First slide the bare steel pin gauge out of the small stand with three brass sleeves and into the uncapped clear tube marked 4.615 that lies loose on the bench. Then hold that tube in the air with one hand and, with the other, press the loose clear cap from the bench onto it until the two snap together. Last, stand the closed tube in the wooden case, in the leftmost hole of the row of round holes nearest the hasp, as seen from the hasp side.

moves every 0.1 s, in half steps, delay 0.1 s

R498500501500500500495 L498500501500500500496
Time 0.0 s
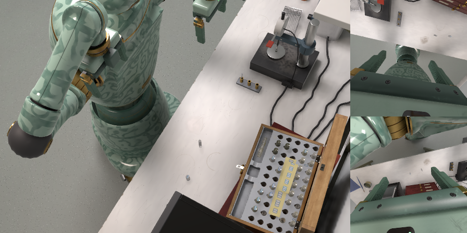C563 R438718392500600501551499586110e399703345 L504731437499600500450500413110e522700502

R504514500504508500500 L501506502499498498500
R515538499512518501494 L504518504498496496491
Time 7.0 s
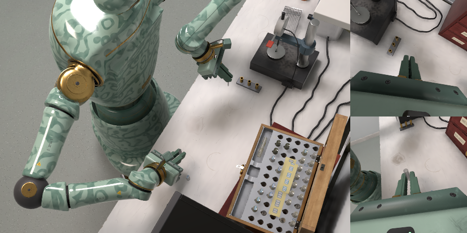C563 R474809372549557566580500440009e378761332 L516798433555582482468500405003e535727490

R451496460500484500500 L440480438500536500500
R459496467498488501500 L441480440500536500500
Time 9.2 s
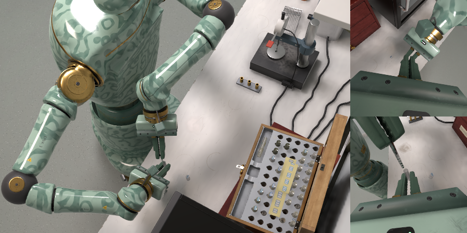C563 R463808363542558570586500449009e371757334 L462784361499582443400500501003e509735448

L501500502
hold
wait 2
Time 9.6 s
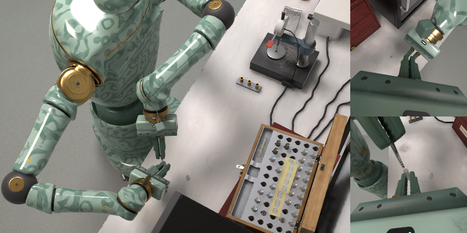C563 R463809363542558570586500449009e371757334 L463784361499582443400500501003e509735448

L499500503
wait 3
L501500502
L501506502
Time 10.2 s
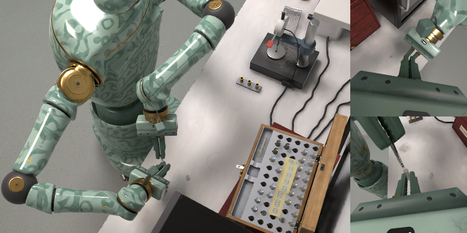C563 R463808363542558570586500449009e371757334 L463784362499582443400500501003e509735448

L501510502
L499510503
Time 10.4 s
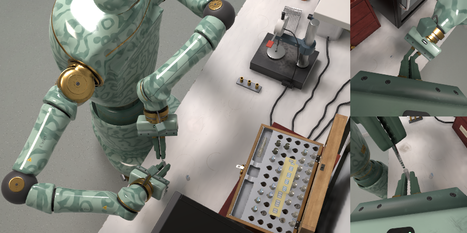C563 R463808363542558570586500449009e371757334 L463785362499582443400500501003e509735449

L502508504
L502508504
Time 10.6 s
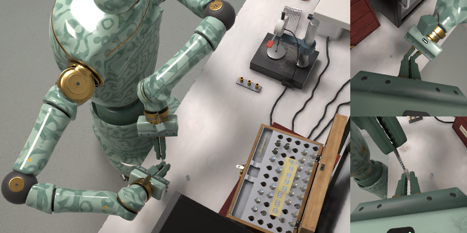C563 R463809363542558570586500449009e371757334 L463787362499582443400500501003e509736449

L502510504
L501510502
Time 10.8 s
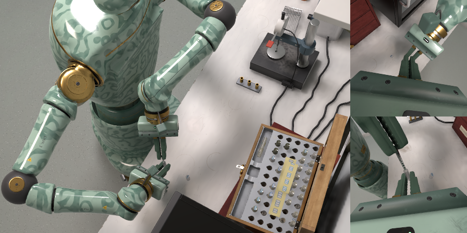C563 R463808363542558570586500449009e371757334 L463788362499582443400500501003e509736449

L498510501
L498510501
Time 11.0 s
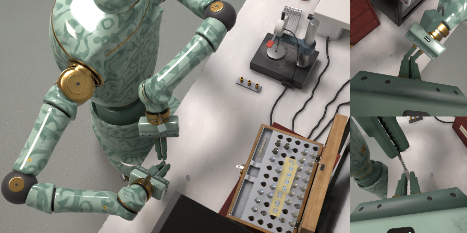C563 R463808363542558570586500449009e371757334 L463789362499582443400500500003e510737449

L498510501
L500510500
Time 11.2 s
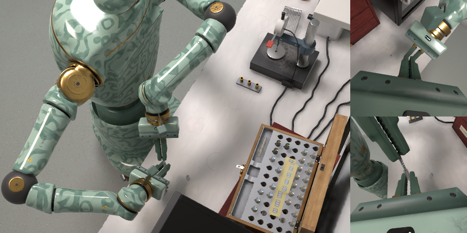C563 R463808363542558570586500449009e371757334 L463790362499582443400500501003e510738448

L500510500
L501510502
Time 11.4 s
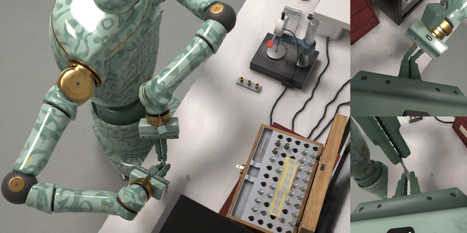C563 R463808363542558570586500449009e371757334 L463791362499582443400500501003e510738448

L499510503
L499510503
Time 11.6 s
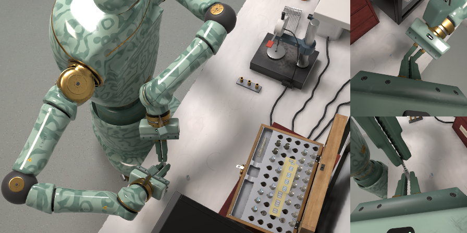C563 R463808363542558570586500449009e371757334 L463793362499582443400500501003e510739448

L498508501e502514499
L500508500
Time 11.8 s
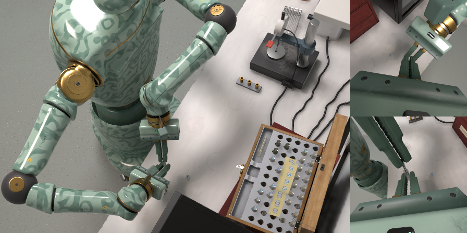C563 R463808363542558570586500449009e371757334 L463794362499582443400500501003e510739448

L500510500
L498510501
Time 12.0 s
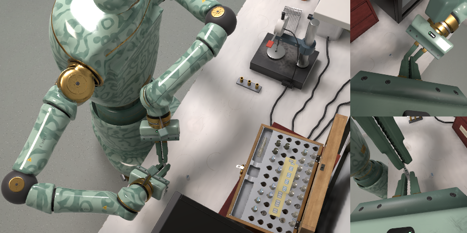C563 R463808363542558570586500449009e371756334 L463795362499582443400500501003e510741448

L498510501
L498510501
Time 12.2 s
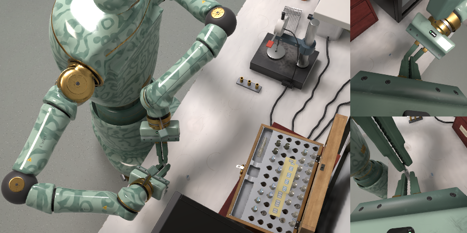C563 R463809363542558570586500449009e371757334 L463796362499582443400500501003e510742448

L501510502
L501510502
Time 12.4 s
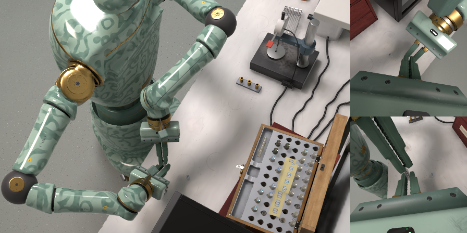C563 R463809363542558570586500449009e371757334 L463797362499582443400500501003e510743448

L500508500
L498502501
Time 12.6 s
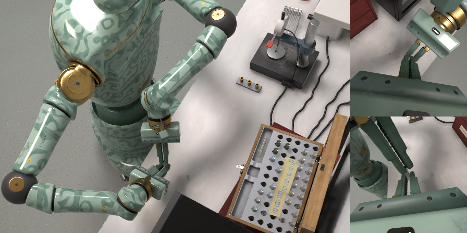C563 R463809363542558570586500449009e371757334 L463799362499582443400500501003e510743448

hold
hold
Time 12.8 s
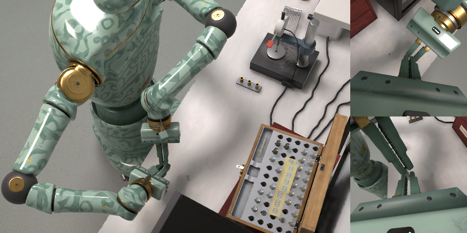C563 R463809363542558570586500449009e371757334 L463799362499582443400500501003e510744448

hold
L500500500500502500516
hold
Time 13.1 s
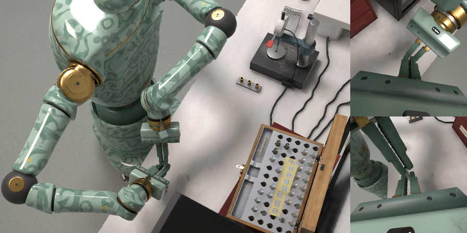C563 R463808363542558570586500449009e371757334 L463799362499582443400500501003e510743448

hold
hold
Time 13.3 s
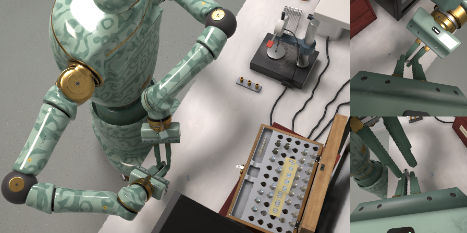C563 R463809363542558570586500449009e371757334 L463799362499582443400500501019e510744448

R495500494 L502490508499494498505
R486500480 L505478520497484499500
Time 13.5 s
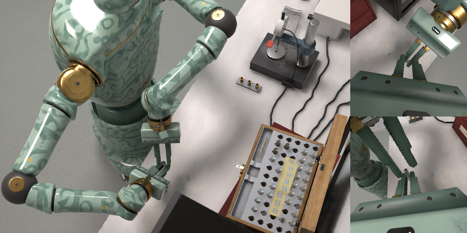C563 R463808363542558570586500449009e371757334 L463799362499582443400500501019e510744448

R480498470 L512488519497476499500
R479498466 L522518509497470499500
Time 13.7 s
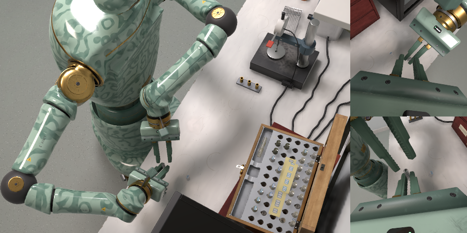C563 R462809361542558570586500449009e370756334 L464797364503581442400500496024e511741448

R480500465 L530544498497468499504
R480500465 L533554495497468499500
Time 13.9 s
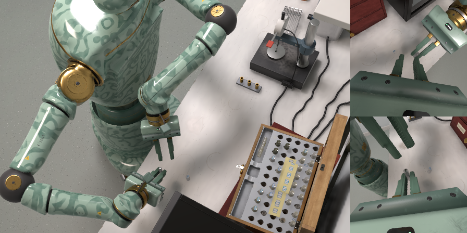C563 R460808358542557570586500449009e369755335 L466798365509581442401500485024e510741448

R480500470 L533554495497466499500
R483498475 L534552496497466499500
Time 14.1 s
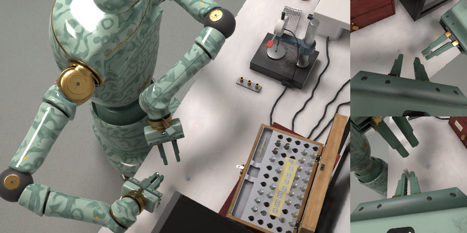C563 R458809354542557570586500449009e368755335 L470804364517580443404500473028e509743447

R489498483 L530546498497472499503
L521536498497478499500e492528493
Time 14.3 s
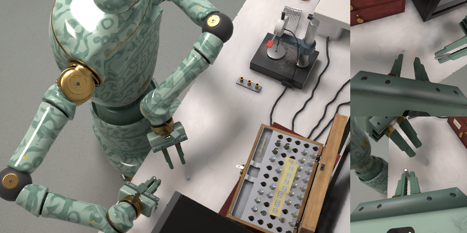C563 R456808351542557570586500449009e368754336 L474810364524580445408500460028e507746445

R497500499 L515520499497486499500
L504508500
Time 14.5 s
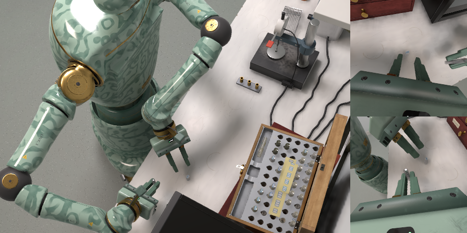C563 R455809350542557570586500449009e368754336 L476815364529579446412500452031e506749444

hold
L498498501500500500500
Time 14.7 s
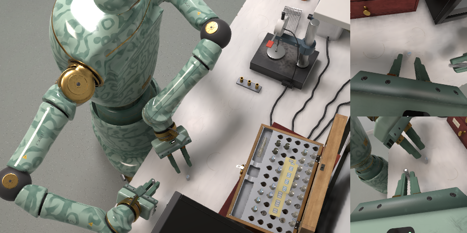C563 R455809349542557570586500449009e368754336 L477816363531579446413500450031e506750444

hold
L503506496500502500500
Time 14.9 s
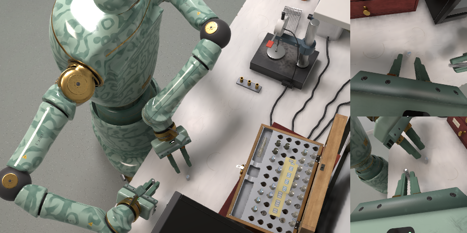C563 R455809349542557570586500449009e367754336 L477816363531579446413500450031e506750444

L509518487500506500500
L510524479500508500500
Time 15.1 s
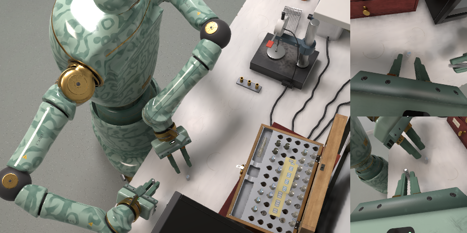C563 R455809349542557570586500449009e368754336 L477816363530579446413500451031e506751444

L510524479
L508522485
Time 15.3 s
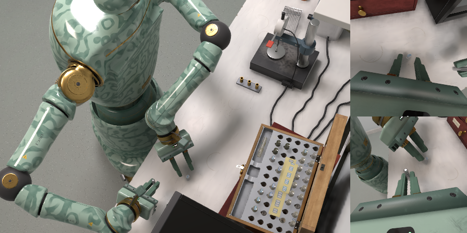C563 R455809349542558570586500449009e368754336 L479819361529579446412500453031e506753444

L505518488
L505512493
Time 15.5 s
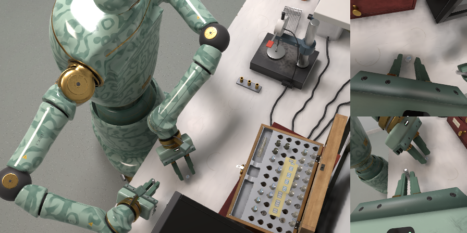C563 R455809349542557570586500449009e368754336 L480822359529579446411500454031e505756444

hold
hold
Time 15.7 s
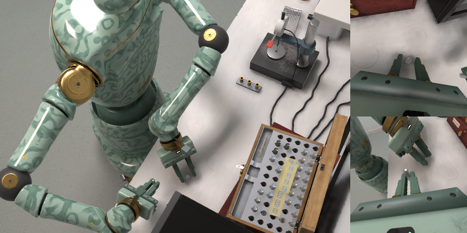C563 R455809349542557570586500449009e368754336 L480824358528579445411500454031e504757443

L500498500500500500468
hold
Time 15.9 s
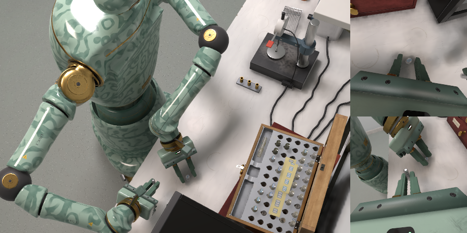C563 R455809349542557570586500449009e368754336 L480824358528579445411500454031e504757443

L498498501
hold
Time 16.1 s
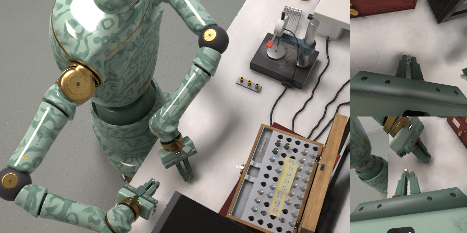C563 R455809349542557570586500449009e368754336 L480824358528579445411500454011e504757443

hold
hold
R505498511 L498472501497504499500
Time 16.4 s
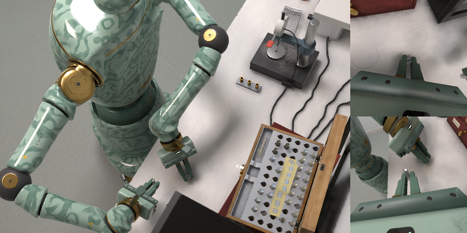C563 R455809349542557570586500449009e368754336 L480824358528579445411500454011e504757443

R512498519 L494444505495510498500
R514498524 L481434521492516497500
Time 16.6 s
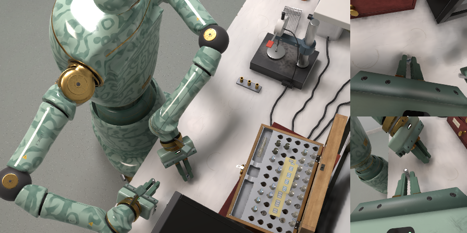C563 R455809350542557570586500449009e368754336 L480821358528578444411500455011e505755444

R513500527 L467434532487524497500
R515498530 L460436540486526498500e538466530
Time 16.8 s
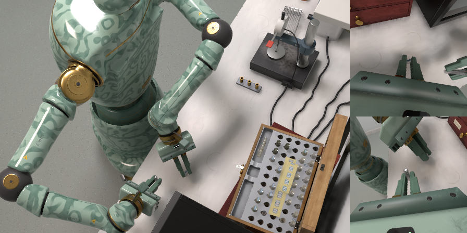C563 R457809353542558570586500449009e368755335 L478814359525576440408499460011e508750446

R518498531 L456436547485528496500e533468530
R516498528 L456436547487528496500e528466529
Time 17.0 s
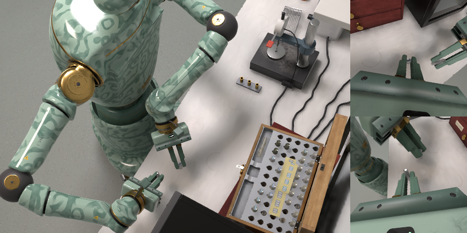C563 R459809356542558570586500449009e369755335 L474807364520573434405498470011e512746449

R513498525 L455438540487528496500
R511498521 L462452514485528496500
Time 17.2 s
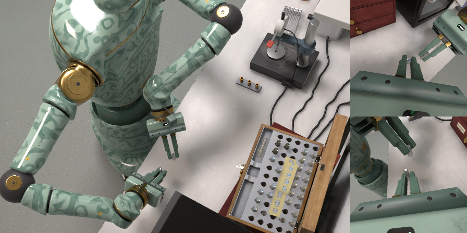C563 R461809359542558570586500449009e370756335 L469800369514569429402498480011e515742452

R509498518 L472468485486526498500
R508500512 L483486466490520498500
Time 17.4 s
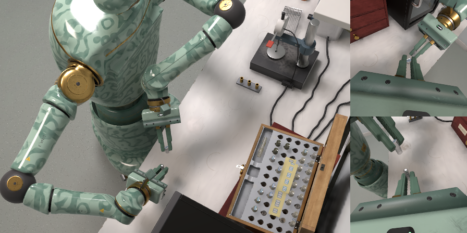C563 R462808361542558570586500449009e370756334 L465794371507564424400499491011e517740454

R504500509 L493496463493512499500
R501500506 L498500479
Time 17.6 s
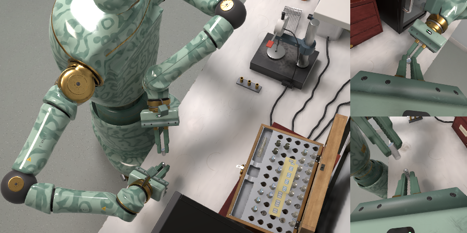C563 R463809363542558570586500449009e371756334 L463793367501561421400500499011e517741454

hold
L498498501500502500500
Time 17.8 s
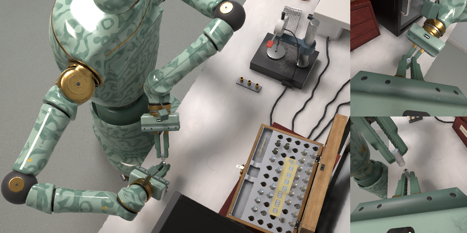C563 R463809363542558570586500449009e371757334 L463793364499560420400500501011e517743454

hold
R500498500
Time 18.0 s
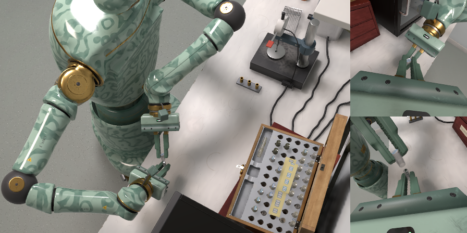C563 R463809364542558570586500449009e371757334 L463793364499560420400500501011e517743454

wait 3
R499498503
hold
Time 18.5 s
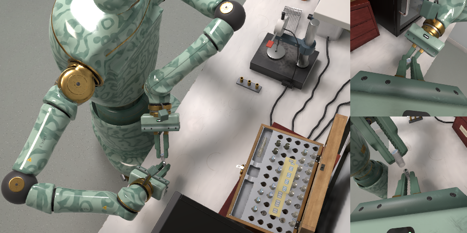C563 R463809363542558570586500449009e371757334 L463793364499560420400500501011e517743454

hold
hold
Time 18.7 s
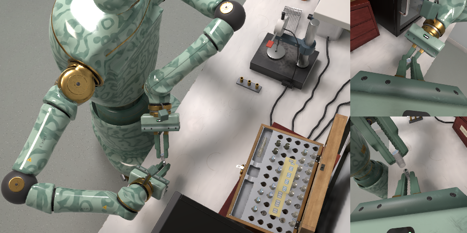C563 R463808364542558570586500449009e371757334 L463793364499560420400500501011e517743454

L500508500
L499518498
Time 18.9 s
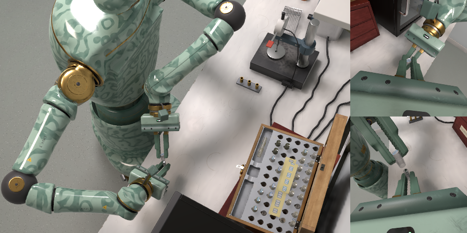C563 R463808364542558570586500449009e371757334 L463793364499560420400500501011e517743454

L499518498
L499512498
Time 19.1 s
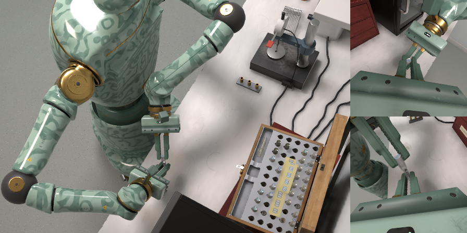C563 R463808364542558570586500449009e371757334 L463795364499560420400500501011e517744453

L499506498
L500504496502500499500
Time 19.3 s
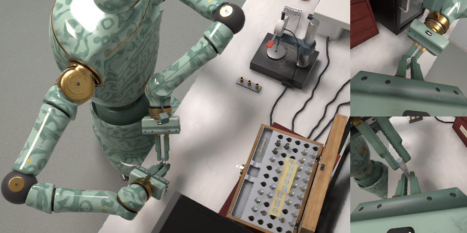C563 R463808364542558570586500449009e371757334 L463796364499560420400500501011e517745453

L501502493513500500500
L500502491527500500500
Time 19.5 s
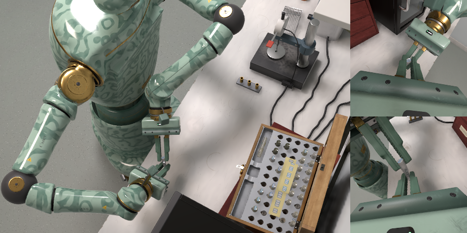C563 R463809363542558570586500449009e371757334 L463797363499562422400500501011e516745453

R499498503 L499502494532500497500
L500504496530500498500
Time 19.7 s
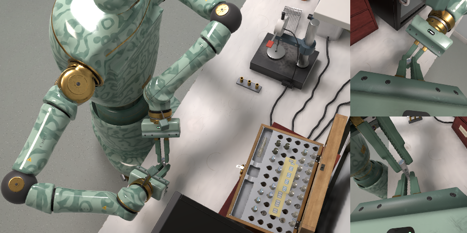C563 R463808363542557570586500448009e371756334 L463797363499571430400500501011e514742451

L499506498518500500500
L498506501
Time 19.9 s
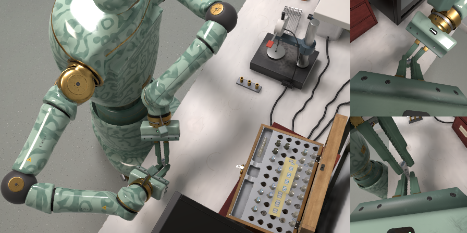C563 R463808363542558570586500449009e371756334 L463798362499578438400500502011e511738449

hold
hold
